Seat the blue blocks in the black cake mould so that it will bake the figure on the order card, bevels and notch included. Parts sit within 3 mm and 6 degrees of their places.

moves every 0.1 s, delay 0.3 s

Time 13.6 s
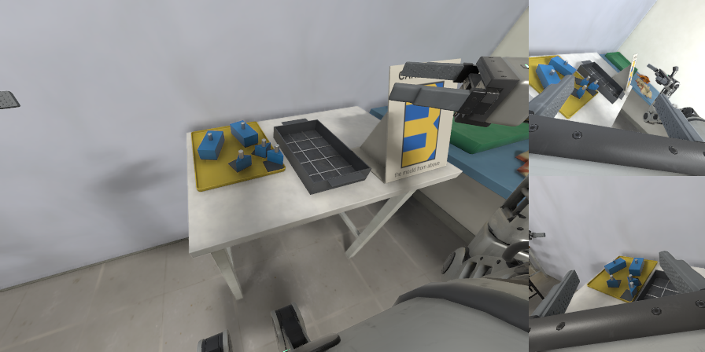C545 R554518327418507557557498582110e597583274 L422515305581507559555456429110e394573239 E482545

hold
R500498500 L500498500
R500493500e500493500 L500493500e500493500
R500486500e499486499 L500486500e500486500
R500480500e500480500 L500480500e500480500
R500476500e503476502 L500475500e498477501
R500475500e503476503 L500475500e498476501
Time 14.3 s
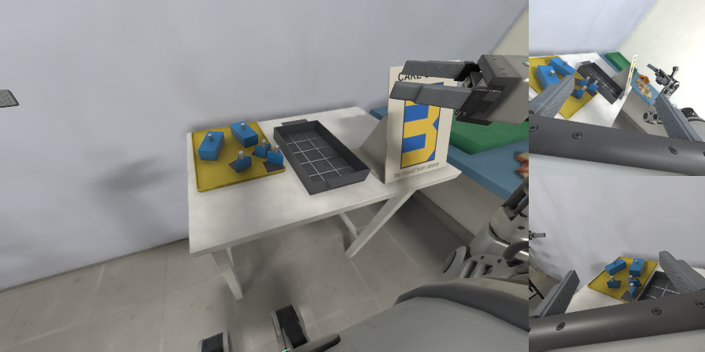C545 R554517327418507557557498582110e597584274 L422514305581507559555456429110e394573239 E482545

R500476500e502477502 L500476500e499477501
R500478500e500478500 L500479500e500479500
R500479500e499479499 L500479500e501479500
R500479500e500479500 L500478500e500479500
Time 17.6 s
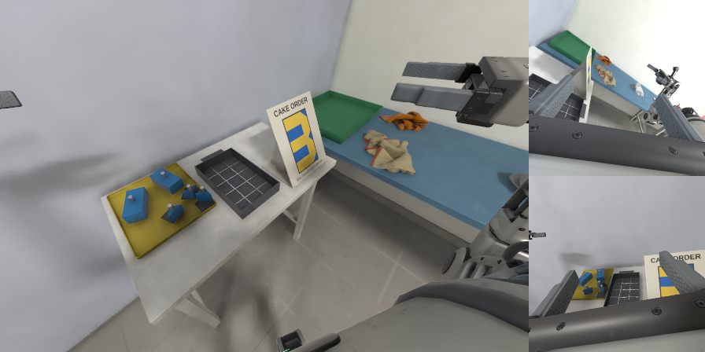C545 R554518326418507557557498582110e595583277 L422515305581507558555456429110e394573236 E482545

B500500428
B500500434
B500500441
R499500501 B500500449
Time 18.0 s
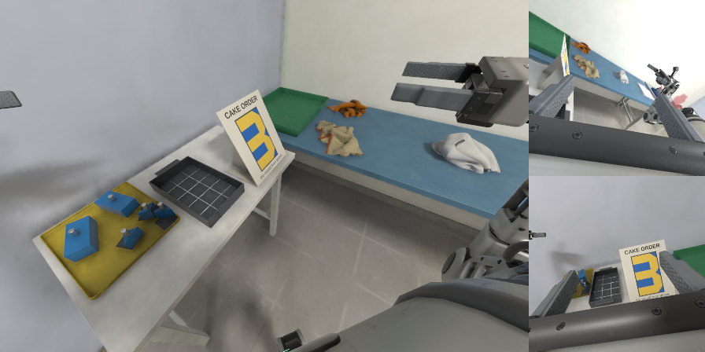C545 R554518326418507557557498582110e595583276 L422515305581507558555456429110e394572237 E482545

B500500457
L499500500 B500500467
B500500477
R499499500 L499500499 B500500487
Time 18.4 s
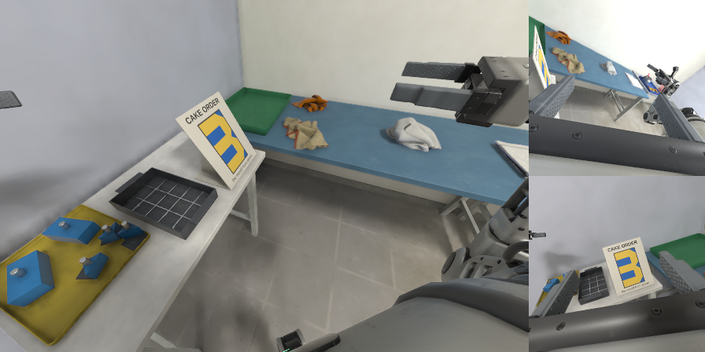C545 R554518327418507557557498582110e596583275 L422514305581507559555456429110e394573238 E482545

hold
R499500500 L499500499
hold
hold
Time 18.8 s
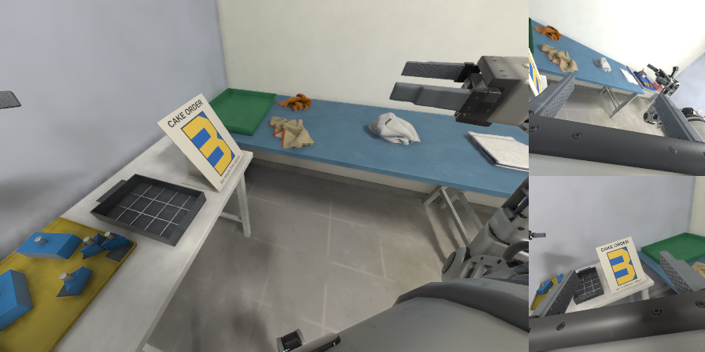C545 R554517327418507557557498582110e597583274 L422514305581507559555456429110e394572239 E482545

hold
E506500
E527498
E560496
E595494
E621492
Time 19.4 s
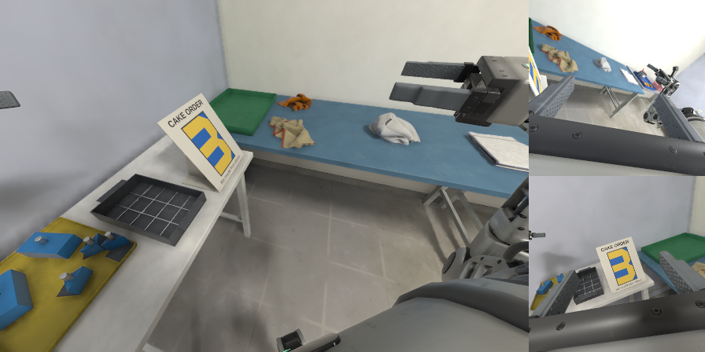C545 R554518326419507558558498582110e597583274 L422514305581507558555456429110e394572240 E482545

E634492
E631492
E613493
E581495
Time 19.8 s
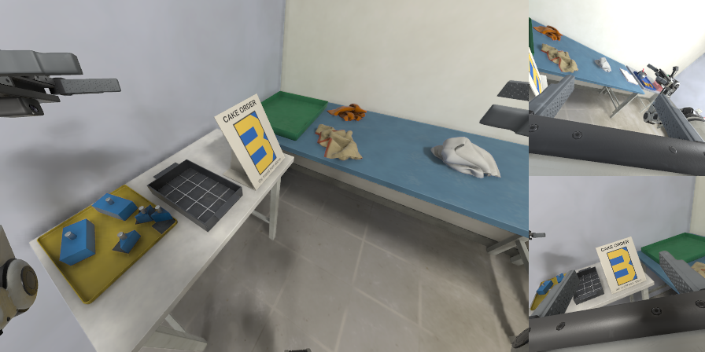C544 R582518304441507581581498559110e606583241 L450515327595507529529456415110e402573274 E501544

hold
hold
hold
hold
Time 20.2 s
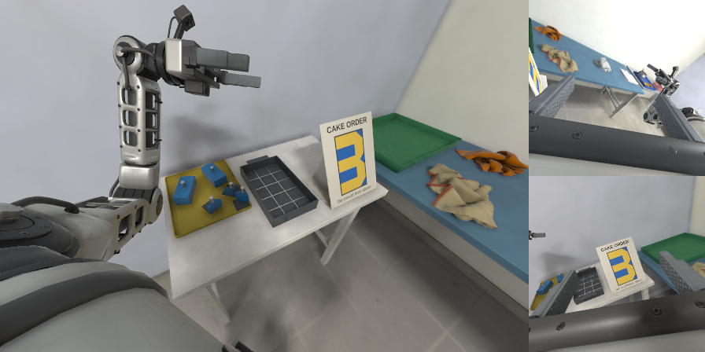C542 R607519256488507599599498512110e597584189 L502515339598507479484456411110e435573316 E530542

hold
hold
hold
L498506502501499502489
L496514505503497504479
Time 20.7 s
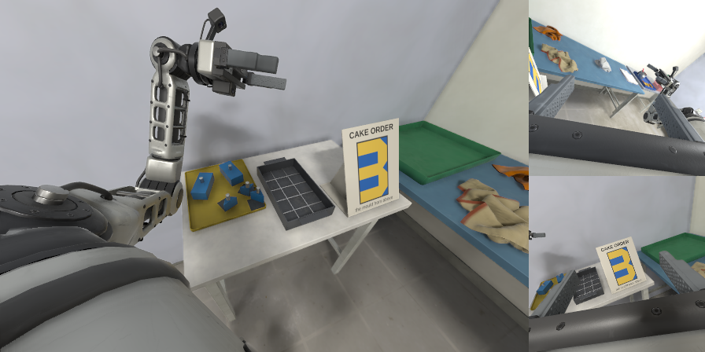C542 R609519249495507600600498505110e594584182 L510516339596507473478456413110e441574320 E534542

L493526510506494507500
L490536513508493511489
L488543515509492513500
L488546516509491514490e482507485
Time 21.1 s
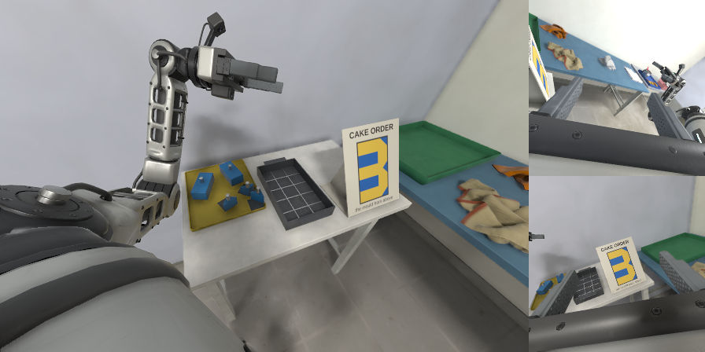C542 R609519249495507600600498505110e594584182 L509519340596511476483458411089e440574319 E534542

L487547517509492515500e484507485
L487547517508492515489
L487548517507492515500
L487550517507493516490
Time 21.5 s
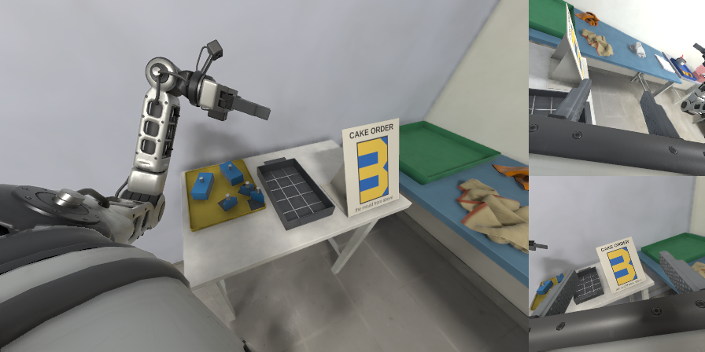C541 R609519249495507600600498506110e594584182 L504538347594532490501469405068e432577314 E534542

L487551518506493517500
L487552518505493517489e489503488
L487552518504493517500e492503490
L487553518503494517500e493501492
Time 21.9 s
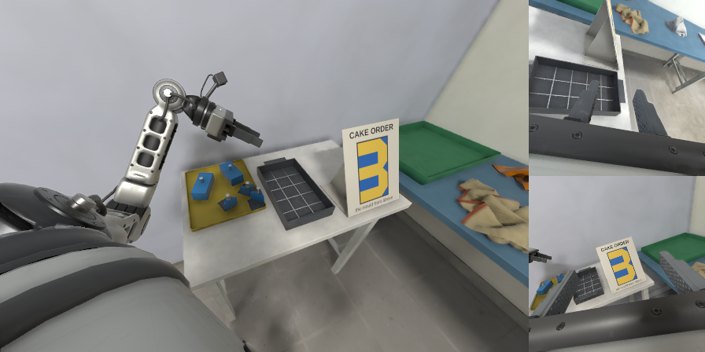C541 R609519249495507600600498506110e594584182 L498559354585553505517481403047e425579307 E534542

L487553517503495517500e493500494
L487552516502495516500e496500496
L489549514501495514500e499501497
L491543512500496511500e501502498
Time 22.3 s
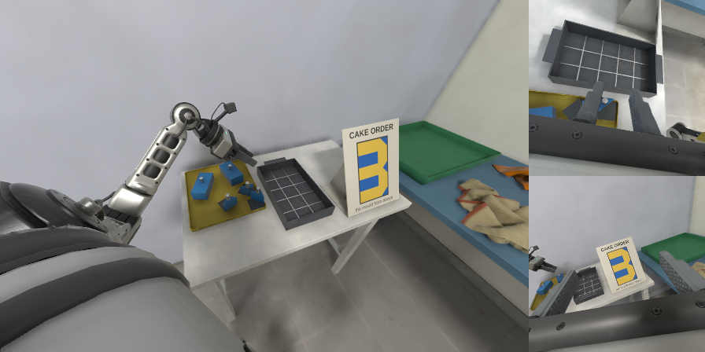C541 R609519249495507600600498505110e594584182 L493581362568571515529492405036e421580303 E534542

L494531507500498507500e502502499
L497519504500499504500
L499509501
hold
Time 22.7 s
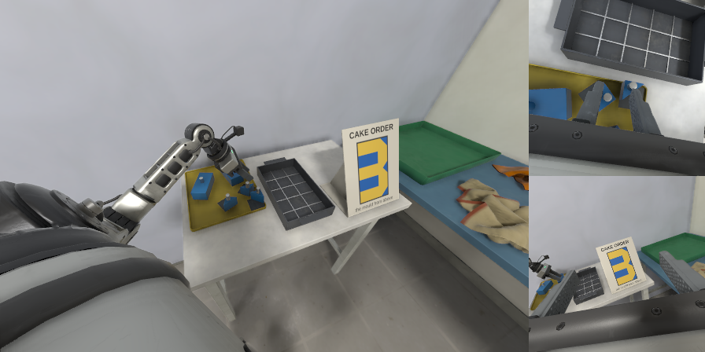C542 R609519249495507600600498505110e594584182 L488601368553583520535499407036e420580301 E534542

hold
L500499500
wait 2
L500508501
L500516502
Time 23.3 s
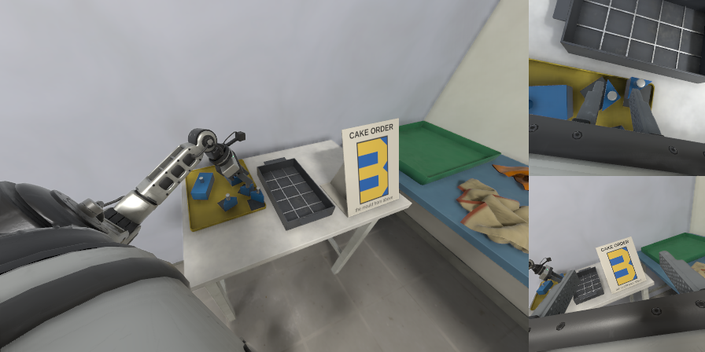C541 R609519249495507600600498505110e594584182 L488604368551584520536500407036e420581301 E534542

L500519502
L500516501
L500511500
L500506500
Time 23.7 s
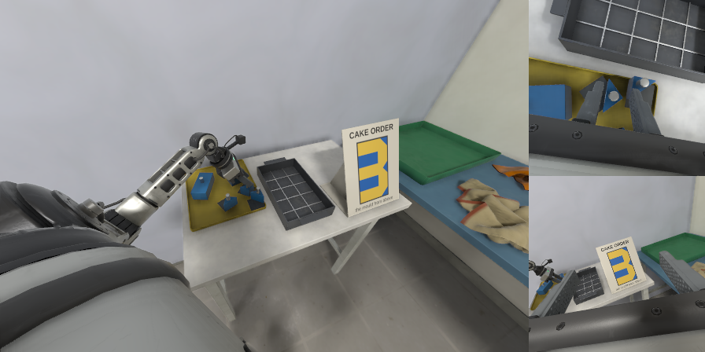C542 R609519249495507600600498505110e594584182 L488609369551584520536500407036e421581300 E534542

L500503500
hold
hold
L500500500500500500464
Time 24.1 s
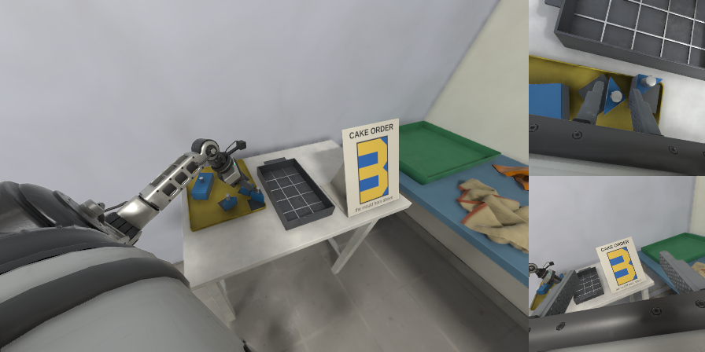C542 R609519249495507600600498505110e594584182 L488613369551584520536500407036e421582299 E534542

hold
hold
hold
L500498500
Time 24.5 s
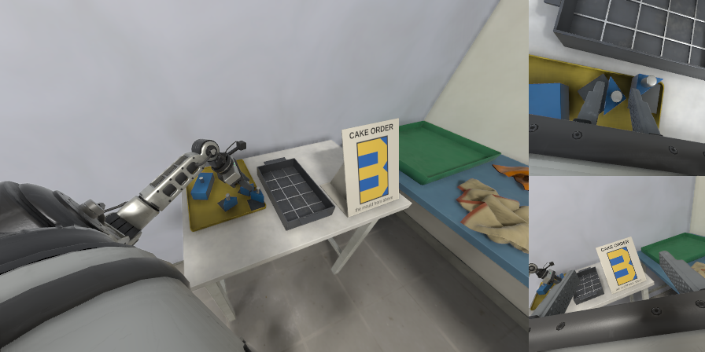C542 R609519249495507600600498505110e594584182 L488613369551584520536500407035e421583299 E534542

L500492500
L500484500
L501470500e500494509
L504459499500499500500e502492514
L515458496500495500500e508493516
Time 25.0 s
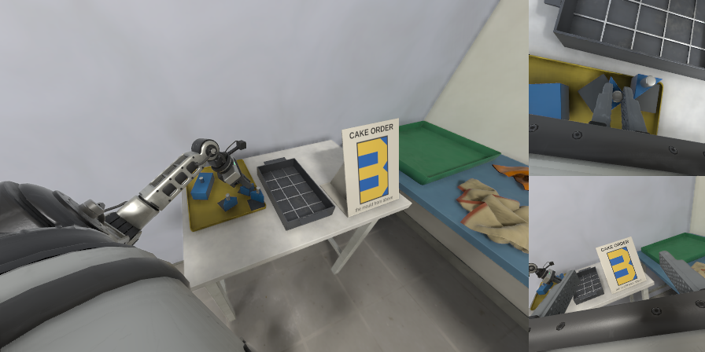C542 R609519249495507600600498505110e594584182 L488612369551584520536500407013e421582299 E534542

L529465492500491500500e516498516
L540476489500488500500e526504515
L546486487500486500500e533508512
L548494486500485500500e538510509
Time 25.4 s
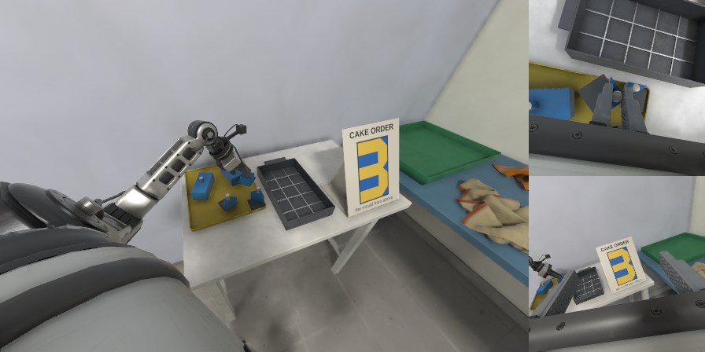C542 R609518249495507600600498505110e594584182 L490597368550584521539500408013e422579304 E534542

L549498486500485499500e542510507
L549499486500485499500e540505509
L549499486500485499500e535495515
L548500486500485500500e532487520
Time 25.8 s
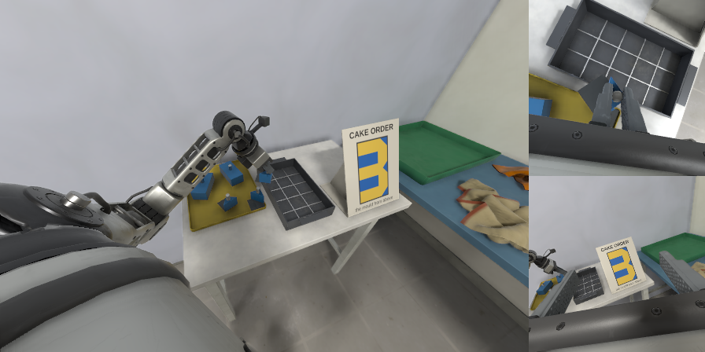C541 R609519249495507600600498505110e594584182 L509590363545584531556501417013e435582310 E534542

L548501486500485500500e535484520
L548501486499485499500e539482518
L547502485499485499500e542481515
L543505487500486500500e541481510
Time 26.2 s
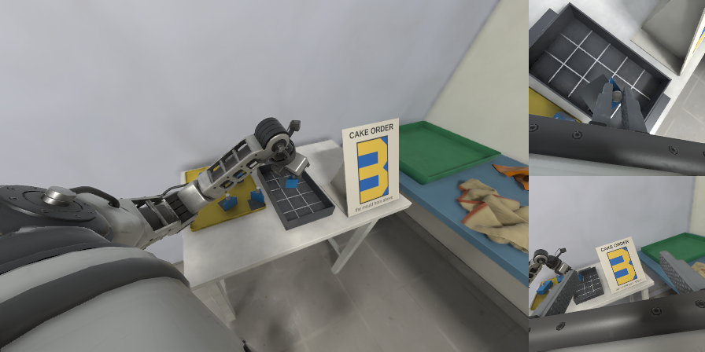C541 R609519249495507600600498505110e594584182 L527589358538584539571500430013e451581316 E534542

L537507489500488500500e536483506
L524508492500493499500e523489503
L512509496500496499500e510495501
L504506498
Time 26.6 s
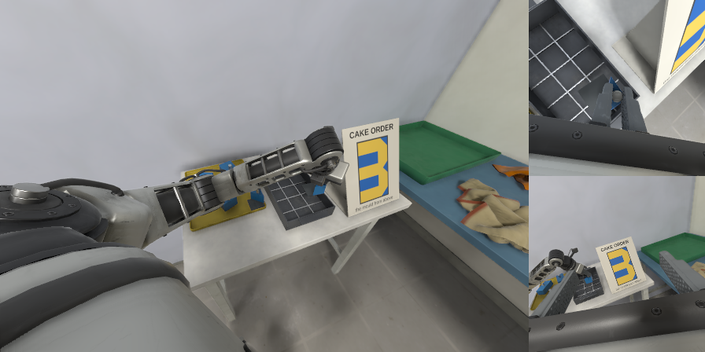C542 R609518249495507600600498505110e594584182 L547590352529584546585500447013e468573322 E534542

hold
L500500500
hold
L500502500
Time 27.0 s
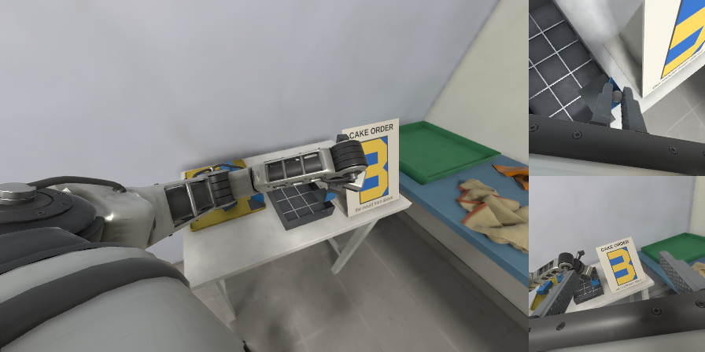C542 R609519249495507600600498505110e594584182 L556594349524584549590500456013e474570322 E534542

L500511500e497499502
L500520501e495497504
L500522501e494496505
L500520500e496495505
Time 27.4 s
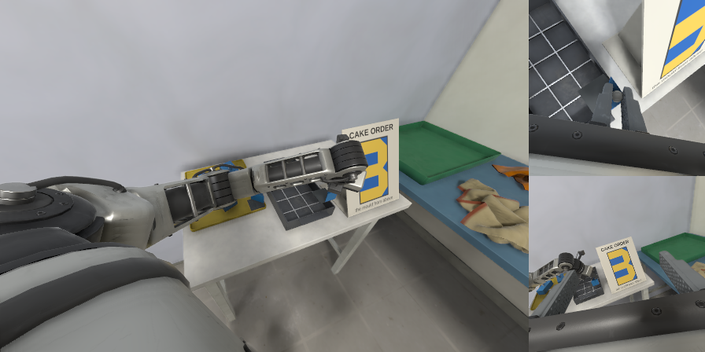C542 R609519249495507600600498505110e594584182 L557594349524584549590500456013e474570322 E534542

L500520499e497495504
L501520499e499495503
L502517499e501496503
L502513499e502497502
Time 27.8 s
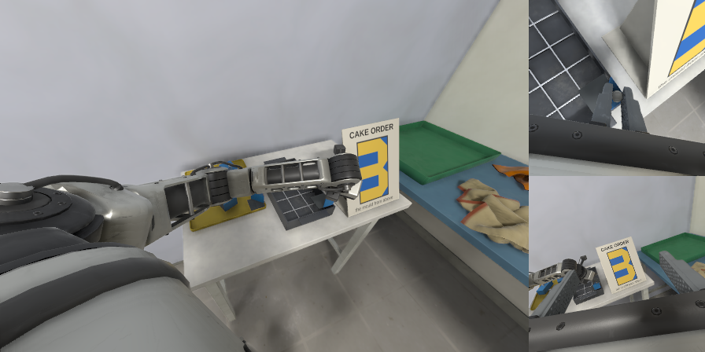C542 R609518249495507600600498505110e594584182 L557603349524584549590500456013e472569324 E534542

L502509499e502497502
L501506500e501496502
L500505500
L499504500
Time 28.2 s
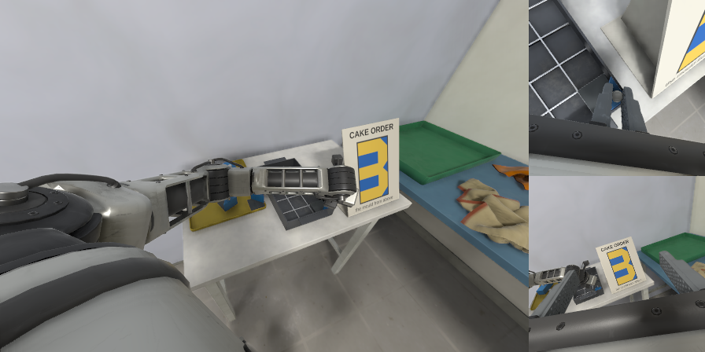C542 R609519249495507600600498505110e594584182 L557609349524584549590500456013e472567325 E534542

L499503500
L500501500
hold
hold
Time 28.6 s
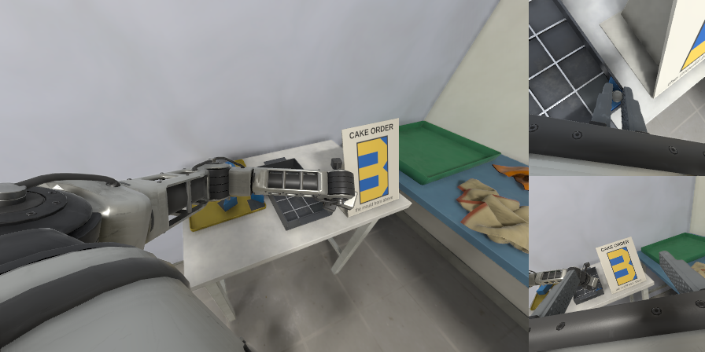C542 R609519249495507600600498505110e594584182 L557613349524584549590500456013e472567326 E534542

L500501500500500501523
hold
L500501500500500500500
hold
L500495500
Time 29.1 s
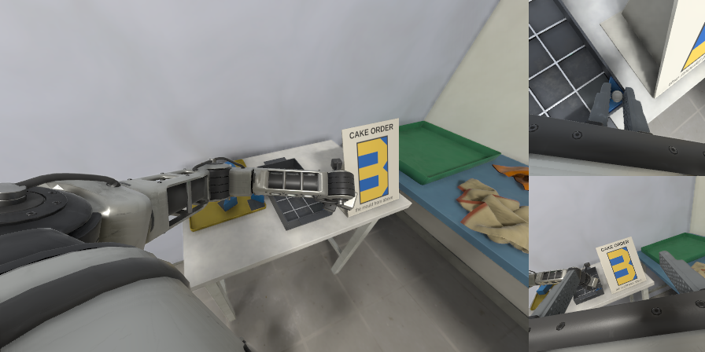C541 R609519249495507600600498505110e594584182 L557613349524584549590501456033e472567326 E534542

L500488500
L493480502
L481474505
L468474508500501500500
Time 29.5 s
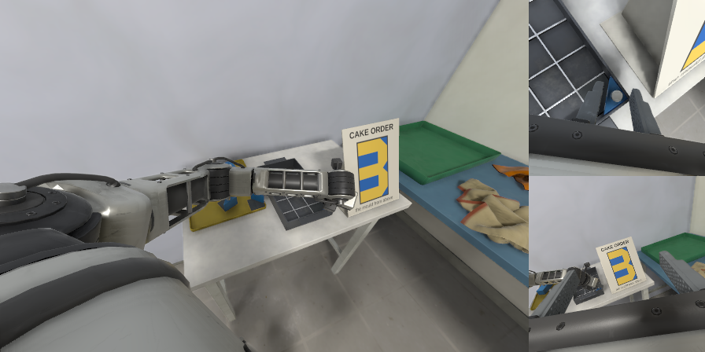C542 R609519249495507600600498505110e594584182 L557612349524584549590500456036e472566326 E534542

L457482510
L451492511501501500500
L449497512501501500500
L449500512500501500500
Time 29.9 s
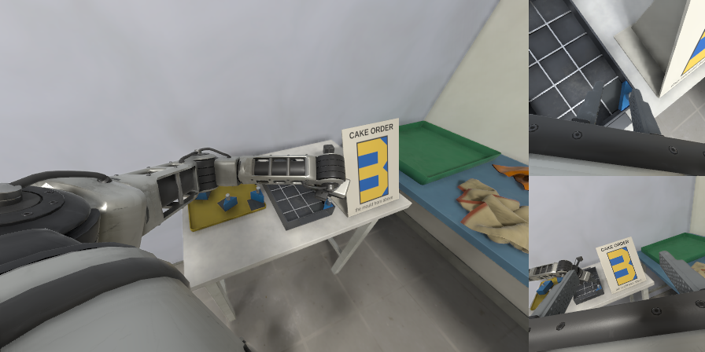C541 R609519249495507600600498506110e594584182 L550603351524583549590500455036e465563329 E534542

L449500512500501500500
L449501512500501500500
L449501512501502500500
L451503512
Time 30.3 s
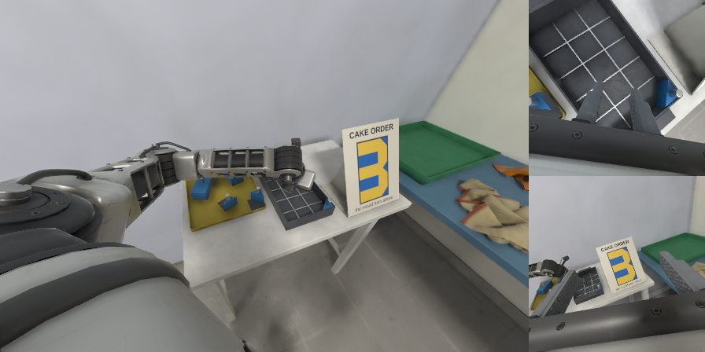C542 R609519249495507600600498506110e594584182 L526600356526583550589500454036e443559330 E534542

L456505510
L467507508
L480509505500501499500
L490508503
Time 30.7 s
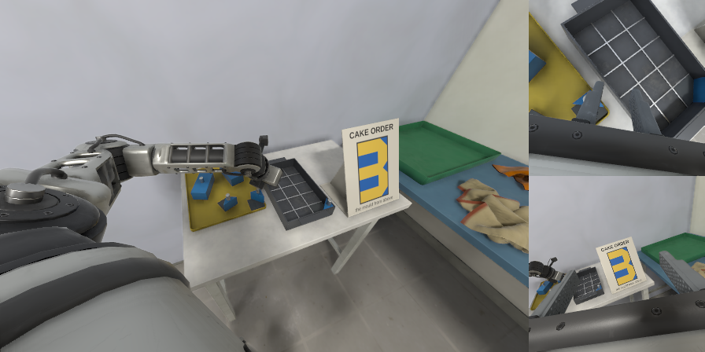C541 R609519249495507600600498506110e594584182 L505601361527582550588501452036e421552324 E534542

L496504501500500500500
hold
hold
L501508500
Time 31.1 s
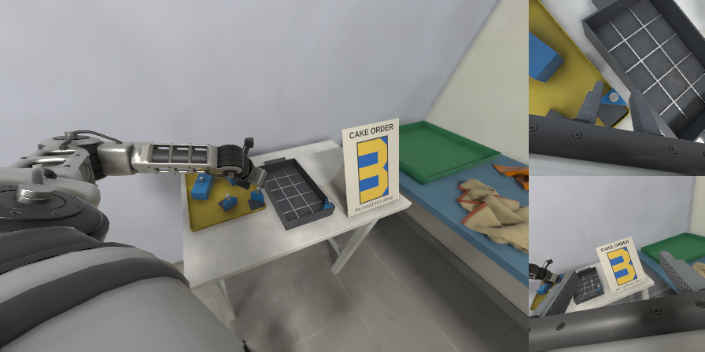C542 R609519249495507600600498506110e594584182 L497604363528582550587500451036e412547320 E534542

L501516500e504503502
L500518499
L500514500
L500511500
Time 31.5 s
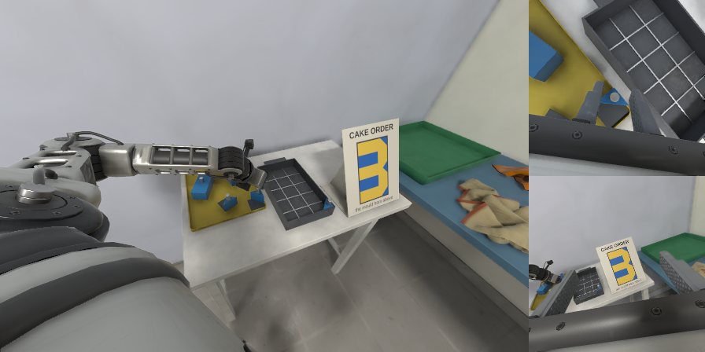C541 R609519249495507600600498505110e594584182 L497606363528582550587500451036e413547320 E534542

L500507500
L500503500
hold
hold
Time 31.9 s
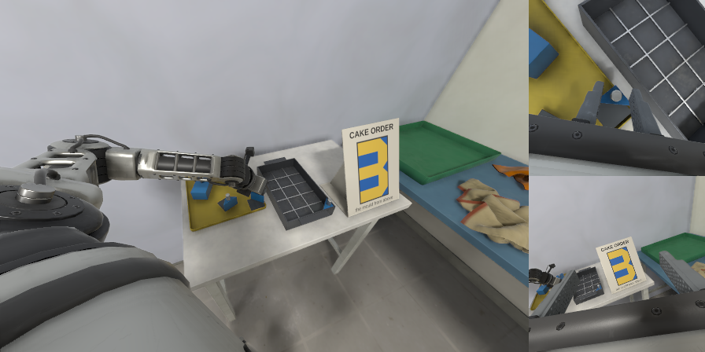C542 R609518249495507600600498505110e594584182 L497612363528582550587500451036e414549320 E534542

L500500500500500500464
hold
hold
hold
L500496500
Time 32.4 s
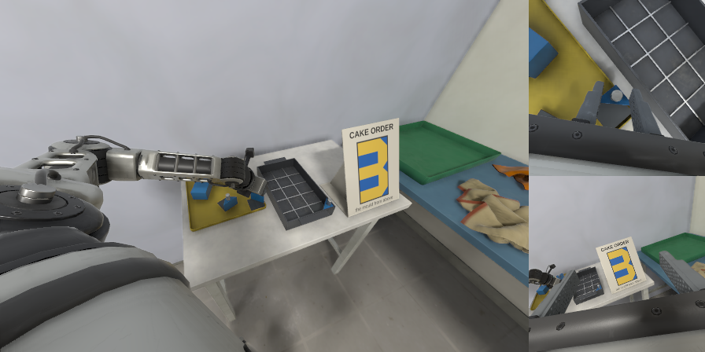C542 R609518249495507600600498505110e594584182 L497612363528582550587500451025e414549320 E534542

L500489500
L503478505
L508468511
L516466520
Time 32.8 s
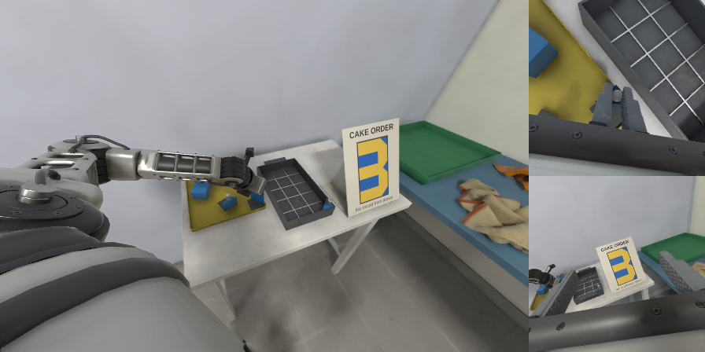C542 R609518249495507600600498505110e594584182 L497611363528582550587500451013e414549320 E534542

L524473530
L530484537
L532493540
L533497540501501500500
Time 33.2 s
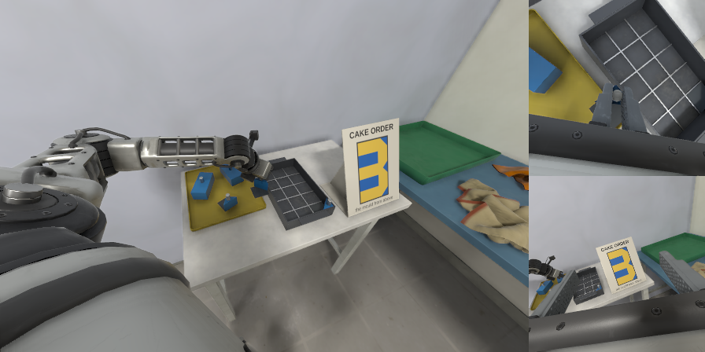C541 R609518249495507600600498505110e594584182 L502599369528582550587500451013e416547323 E534542

L533499541
L532500541
L532501541
L531501539
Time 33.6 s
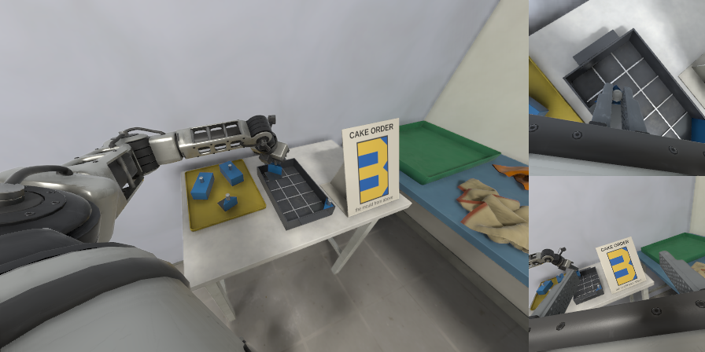C542 R609518249495507600600498505110e594584182 L516596386528582549587500451013e432551330 E534542

L528502535
L522503528
L514505518
L506504510
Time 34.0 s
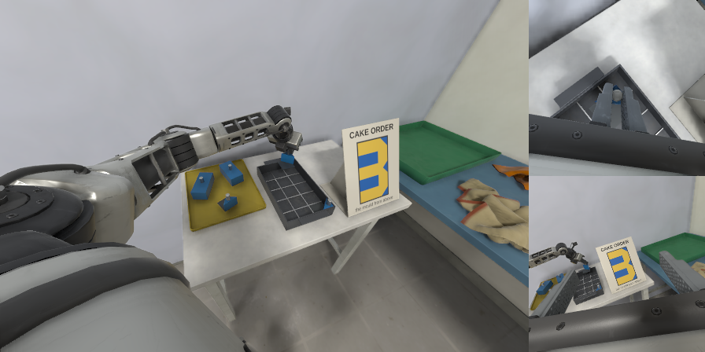C542 R609518249495507600600498505110e594584182 L529596403528582549587500450013e452552334 E534542

L501503504
hold
hold
L500500500
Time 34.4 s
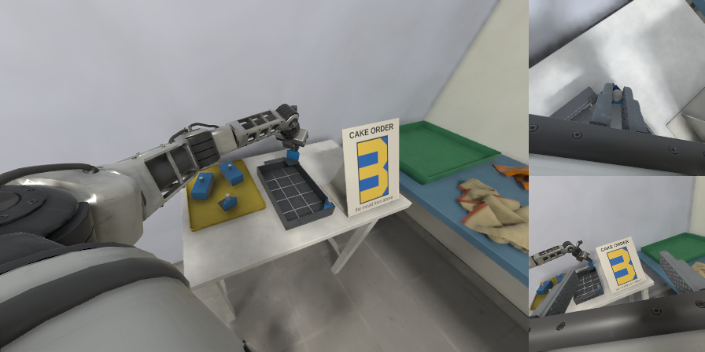C542 R609518249495507600600498505110e594584182 L534598409528582550587500451013e464551334 E534542

L500504500
L500511500
L500519500
L500525501
L501524501
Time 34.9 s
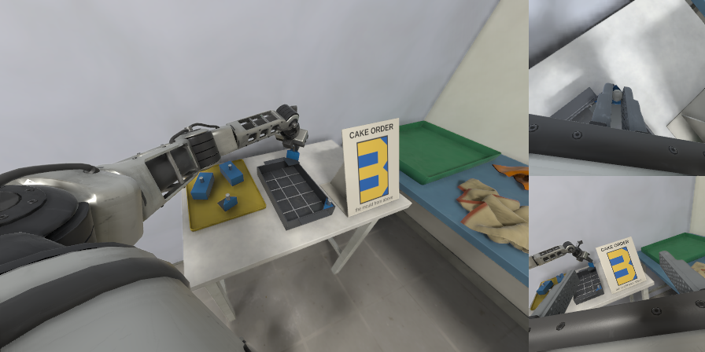C542 R609518249495507600600498505110e594584182 L534598409528582550587500451013e465551334 E534542

L501518502
L501512502
L500508501
L500505500
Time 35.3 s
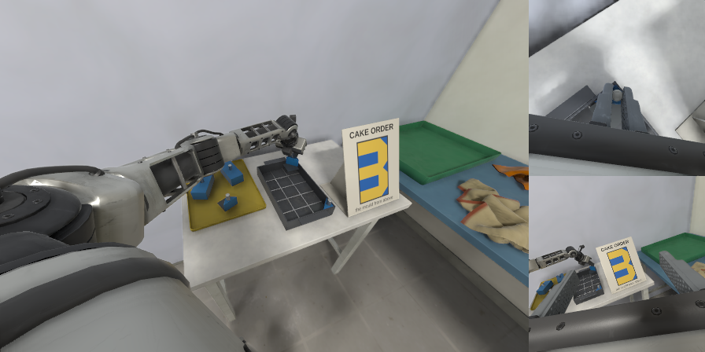C542 R609518249495507600600498505110e594584182 L534608410528582550587500451013e467554333 E534542

L500504500
L500503500
hold
hold
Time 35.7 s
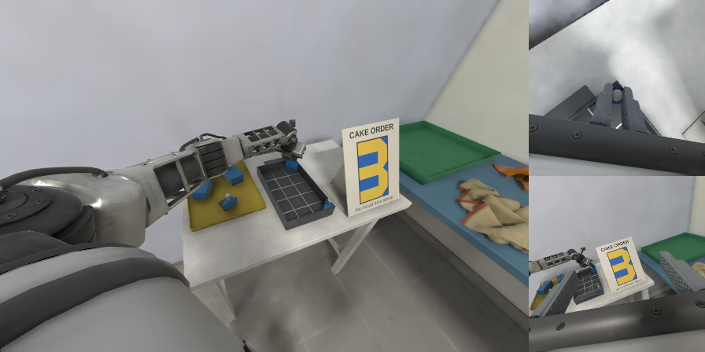C542 R609518249495507600600498505110e594584182 L534612410528582550587500451013e469556332 E534542

L500501500499500500523
hold
hold
hold
L500495500
